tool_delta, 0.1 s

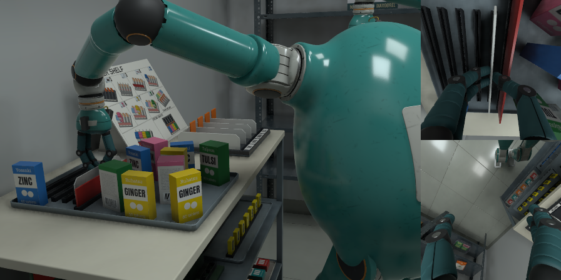R 455 153 1358, 0 100 1, -94 1 -35, 126, tips 0 -75 146, 12 74 147, -12 74 147. L -289 340 1023, 0 100 -1, 94 0 -34, 1, tips 0 10 146, 12 -8 147, -12 -8 147. Base. Camera 400, -1 27 96, 100 4 0

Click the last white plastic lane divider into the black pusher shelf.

R500500500 L500500488500500500499t500484491i500512493m500512493
